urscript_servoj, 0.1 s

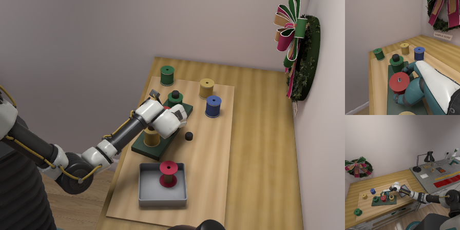R joints 21 20 86 52 -61 19, 586 -244 961, 12 69 -72, 99 -16 1, 52, tips 15 11 124, 23 78 125, 6 79 126, -10 43 56, -22 42 50. Torso joints 446. Base. Camera -198 -976 1945, 55 49 -67, 69 -73 3
servoj([0.3739, 0.3552, 1.4927, 0.9085, -1.0716, 0.3383])
rq_move(116)
set_thumb([0.015, 0.011, 0.124])
set_index([0.023, 0.078, 0.125])
set_middle([0.006, 0.079, 0.126])
set_ring([-0.010, 0.043, 0.056])
set_little([-0.022, 0.042, 0.050])
set_torso([0.446])
set_base([0.000, 0.000, 0.0000])

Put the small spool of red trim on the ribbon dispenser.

servoj([0.3735, 0.3546, 1.4922, 0.9073, -1.0706, 0.3390])
rq_move(104)
set_thumb([0.015, 0.008, 0.124])
set_index([0.023, 0.081, 0.125])
set_middle([0.006, 0.082, 0.126])
set_little([-0.021, 0.042, 0.051])
set_base([0.000, 0.000, 0.0001])
